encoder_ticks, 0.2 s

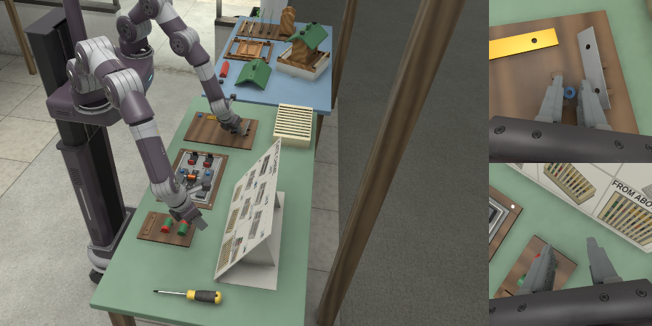R joints 41 48 38 63 -136 -37 -123, 465 -419 115, 30 30 -91, 70 -72 0, 44. L joints -17 46 77 32 -61 40 -42, 469 195 30, 21 53 -82, 93 -37 0, 23. Torso joints 877. Base. Camera 701 -1195 1074, -10 74 -66, 98 17 5
2519,2590,2483,2768,502,1623,650,44,1855,2572,2924,2406,1351,2504,1574,23,877,0,0,2048

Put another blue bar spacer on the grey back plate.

2519,2590,2483,2768,502,1623,650,45,1857,2578,2922,2403,1348,2502,1575,23,877,0,0,2048
